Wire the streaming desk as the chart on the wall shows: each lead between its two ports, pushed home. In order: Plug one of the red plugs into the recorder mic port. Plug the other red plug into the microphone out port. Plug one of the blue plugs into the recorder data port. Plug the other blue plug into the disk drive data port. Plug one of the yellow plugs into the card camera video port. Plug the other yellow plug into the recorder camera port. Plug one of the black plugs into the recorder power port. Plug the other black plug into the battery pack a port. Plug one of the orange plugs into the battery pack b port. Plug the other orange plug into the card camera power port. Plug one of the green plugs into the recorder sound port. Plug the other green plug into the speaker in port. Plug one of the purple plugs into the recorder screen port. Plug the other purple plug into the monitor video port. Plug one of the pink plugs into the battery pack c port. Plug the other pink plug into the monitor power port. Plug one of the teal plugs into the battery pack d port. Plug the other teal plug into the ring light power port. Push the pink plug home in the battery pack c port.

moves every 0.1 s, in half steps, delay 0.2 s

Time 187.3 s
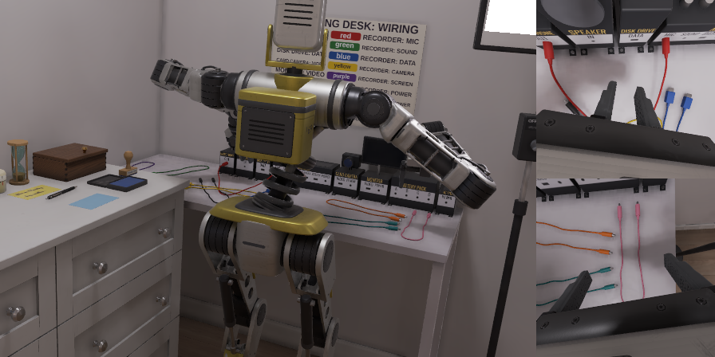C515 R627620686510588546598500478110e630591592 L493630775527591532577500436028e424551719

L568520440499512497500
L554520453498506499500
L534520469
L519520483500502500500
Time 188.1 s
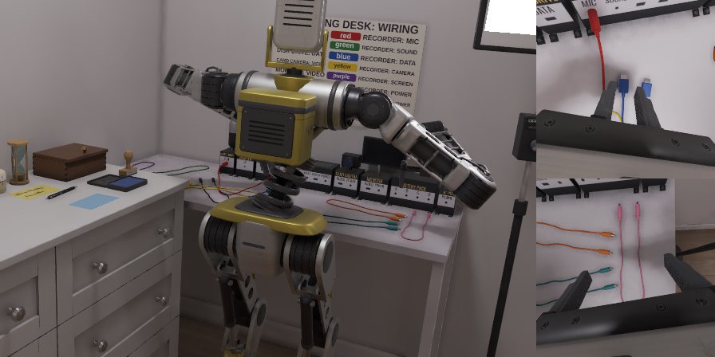C515 R627619686510588546598500478110e630591592 L513637758531591528568500426028e434555725

L500502500500498500500
L503520502500486500500
L504540505500476500500e528520512
L502548504500476500500
L502546501500482500500
L500536500
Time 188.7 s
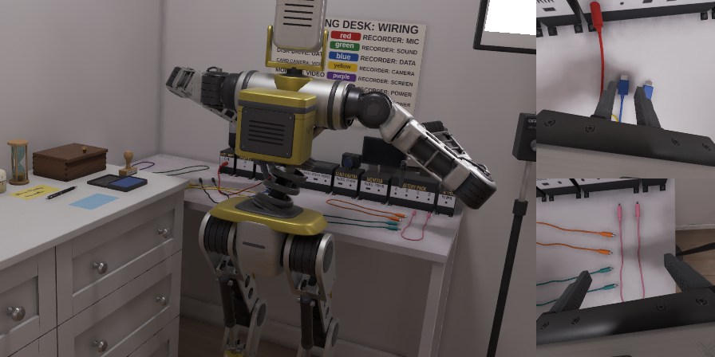C515 R627619686510588546598500478110e630591592 L513642758528591531574500433028e436557726

L500524500
L500516500
L500512500
hold
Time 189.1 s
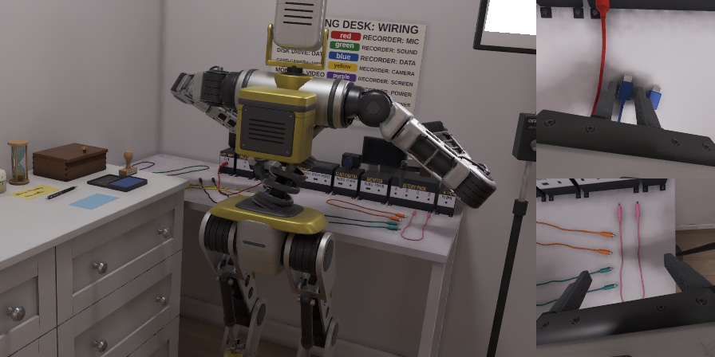C515 R627620686510588546598500478110e630590591 L513650758525591533580500439028e440562727

hold
L500500500500498500472
hold
hold
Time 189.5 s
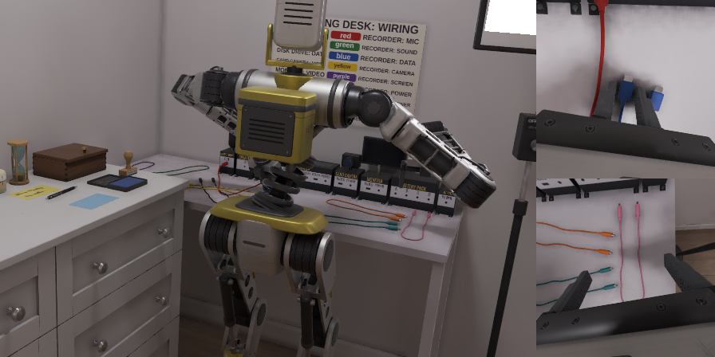C515 R627620686510588546598500478110e630590592 L513651759526591533579500439028e440563727

hold
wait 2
L501476498
L501450498
L507428504502492501500e490462501
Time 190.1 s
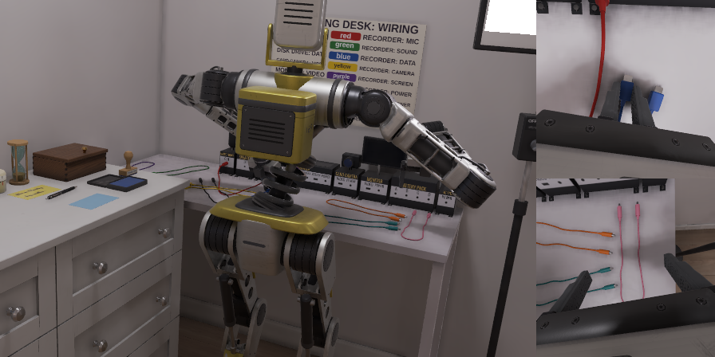C515 R627620686510588546598500478110e630590592 L513651758525591533580500440017e440563727

L517424507502484501500e508466507
L543440514500480500500e536478517
L568466522500478500500e568492526
L575498535500478500500e584508527
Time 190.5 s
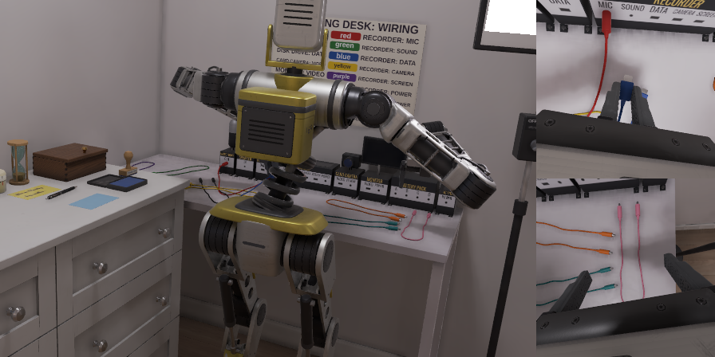C515 R627619686510588546598500478110e630591592 L516636759522591536584500446017e439556727

L566522541501482498500e586520520
L547532539501488498500
L529532533
L515526525
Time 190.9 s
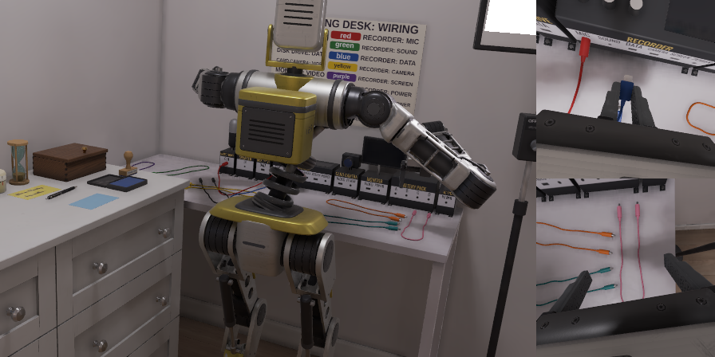C515 R627620686510588546598500478110e630591592 L531636767517591539591500459017e455557732

L507520516
L504510509
hold
hold
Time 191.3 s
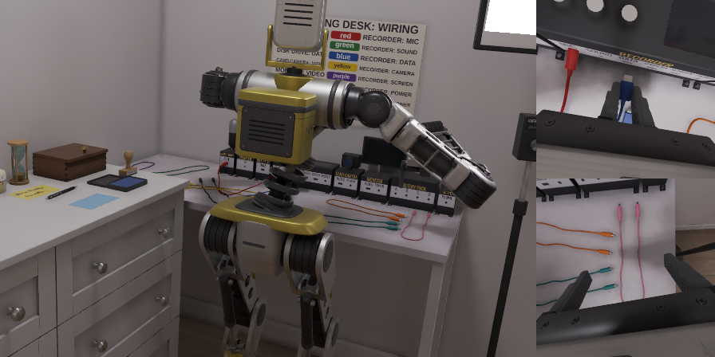C515 R627619686510588546598500478110e630591592 L535641772517590539592500460017e462561733

hold
L497500505
L496500511
L496500514
L500500512499498502500
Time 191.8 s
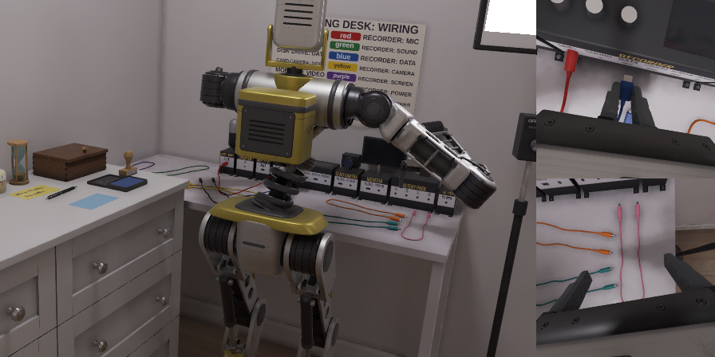C515 R627620686510588546598500478110e630591592 L534642772517590539592500460017e462561733

L504500509
L504500509
L502500508
L502500508
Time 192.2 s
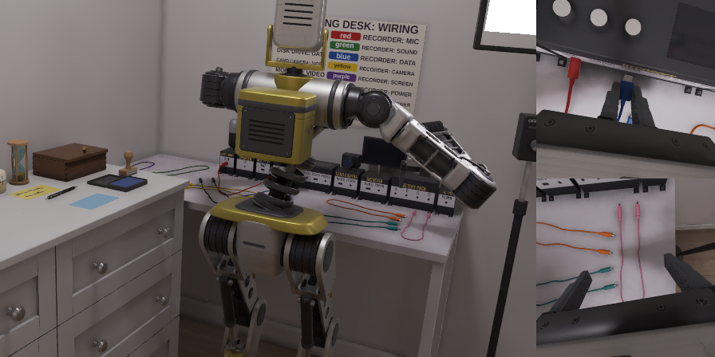C515 R627620686510588546598500478110e630591592 L534642775516591539592500461017e463562733

L504500509
L506500510
L506498510
L505498512
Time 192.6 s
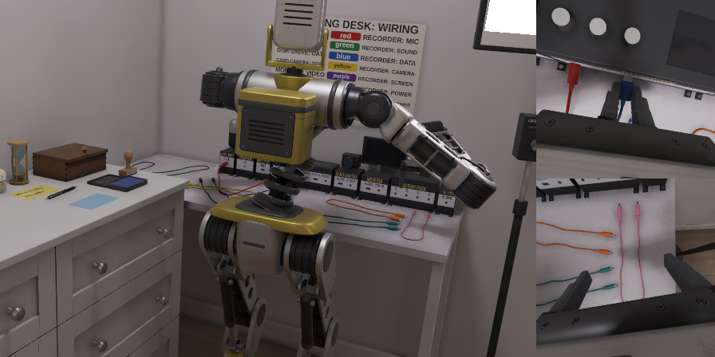C515 R627619686510588546598500478110e630591592 L535642777516591539592500461017e464562733

L505498515
L507498516
L508500518
L507500520
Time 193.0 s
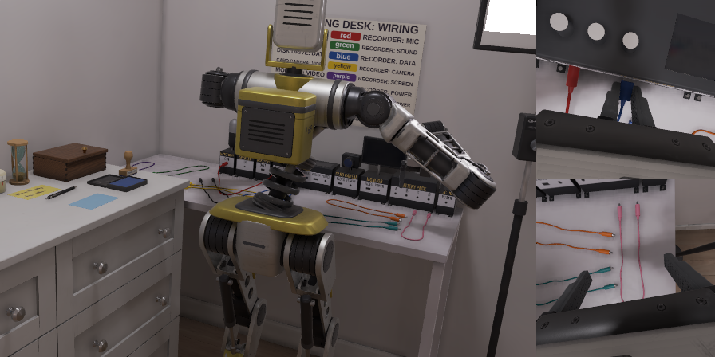C515 R627619686510588546598500478110e630591592 L535642777516591538592500461017e465562733

L505500515
L505500512504500498500
L502500508
L499500502
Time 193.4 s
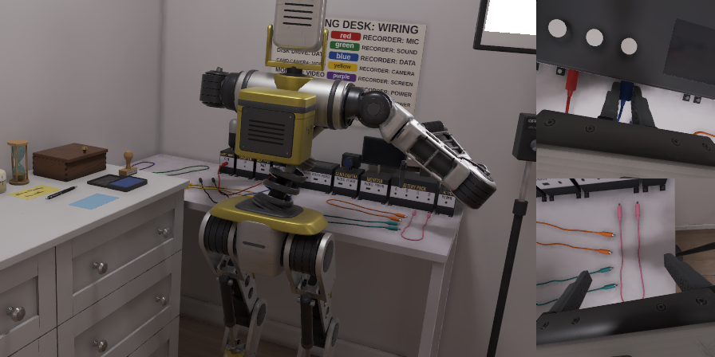C515 R627619686510588546598500478110e630591592 L536642778515591538592501461017e466563733

L498500496
L497500494
hold
hold
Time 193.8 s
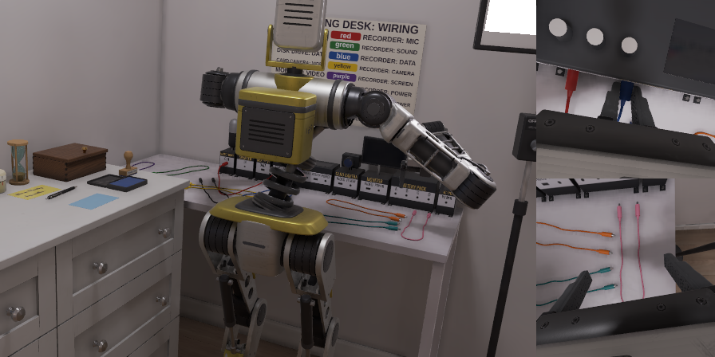C515 R627620686510588546598500478110e630591592 L536642778517591539592500461017e465563733

L497500494499500502510
L497500494499500502508
hold
hold
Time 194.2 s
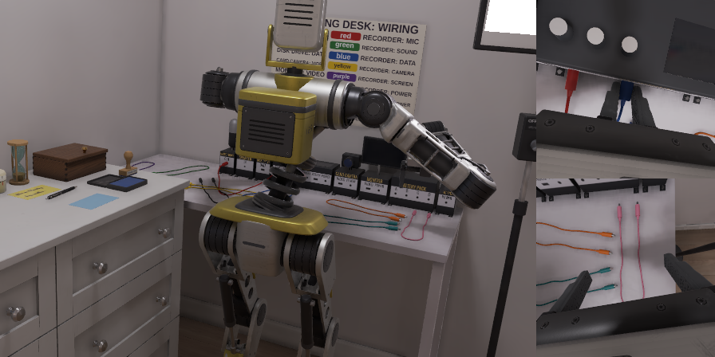C515 R627620686510588546598500478110e630591592 L536642778516590539592500461028e465563733

L499496497
L496478491e492480502
L492458482
L489442468500502500503
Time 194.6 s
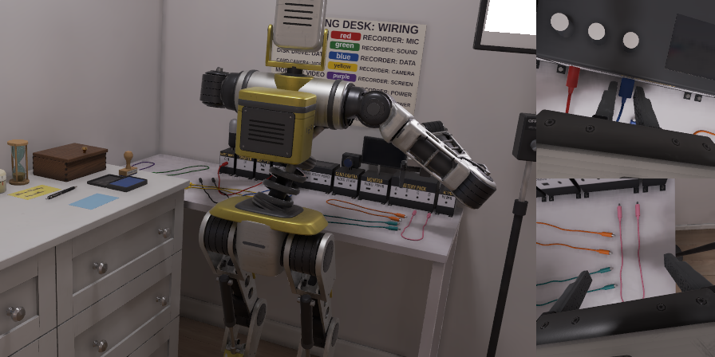C515 R627620686510588546598500478110e630591592 L535642777516591539592501461025e464562733

L493440454497504501500
L502470438497504501500
L511506430499504502500
L514530441e509512501
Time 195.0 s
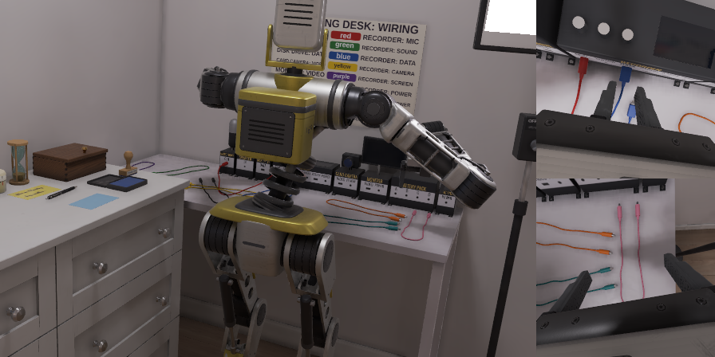C515 R627619686510588546598500478110e630591592 L533630770517591539591500459028e459555733

L512534460e513514501
L506530478e509512501
L502524489e504508500
L502514497
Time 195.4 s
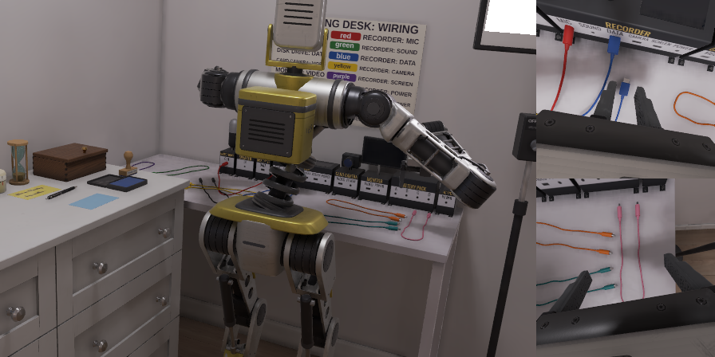C515 R627619686510588546598500478110e630591592 L536634758517591538591501458028e460557733

hold
hold
hold
L499522506499502497500
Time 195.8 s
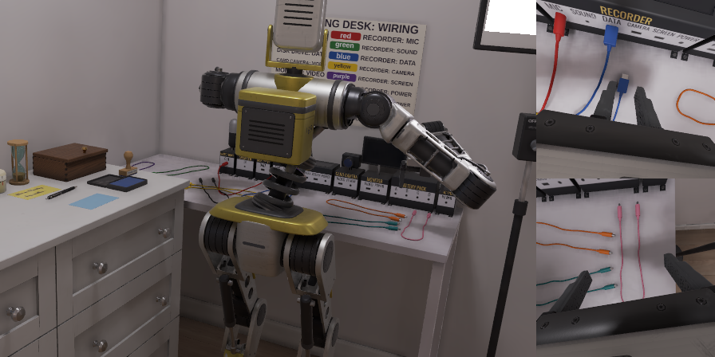C515 R627619686510588546598500478110e630591592 L536637757517591538591501458028e461558733

L499546509
L499552506500502500500
L502542501
L502530501501502498500
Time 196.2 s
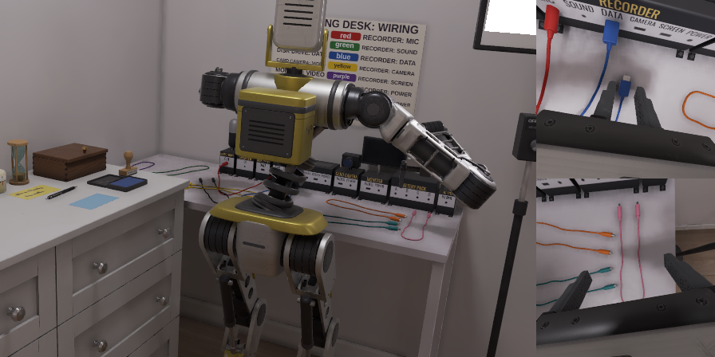C515 R627619686510588546598500478110e630591592 L536644758518591537590500457028e461561732

L500522500
L500516500
L500512500
hold
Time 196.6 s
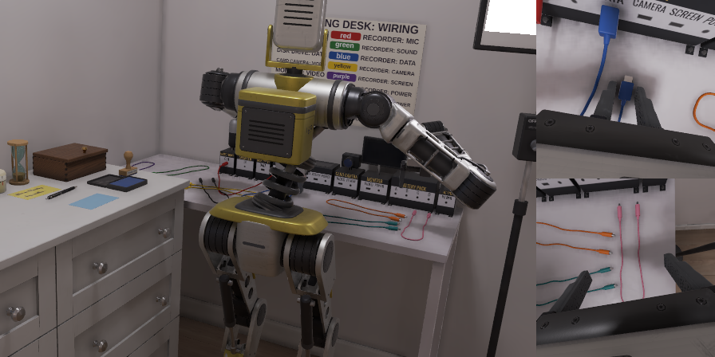C515 R627619686510588546598500478110e630591592 L536650758519591538590500456028e462566732

L500500500
L500500500500500500471
hold
hold
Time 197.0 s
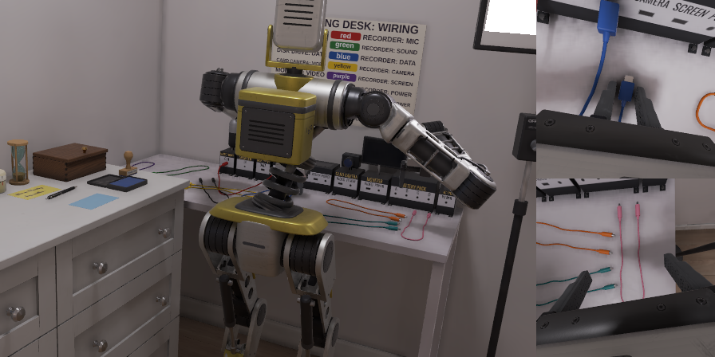C515 R627620686510588546598500478110e630591592 L536651758519591538590499456028e463567732

hold
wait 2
L500472500
L497444501e490460506
L485426510500498500500e476448505
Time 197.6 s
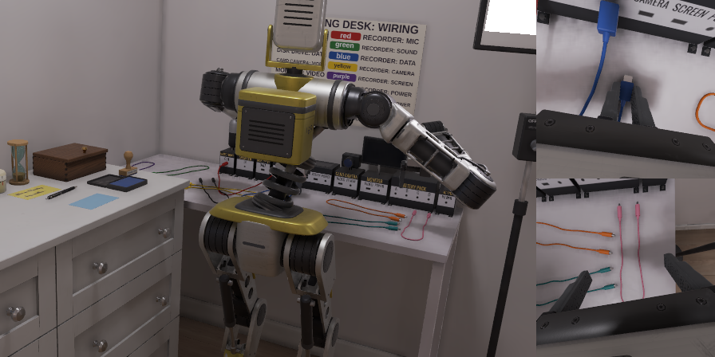C515 R627620686510588546598500478110e630591592 L536651758519591537590500456017e463567732

L465426519499496502500
L441446530
L420470541500496500500
L411488548500496500500
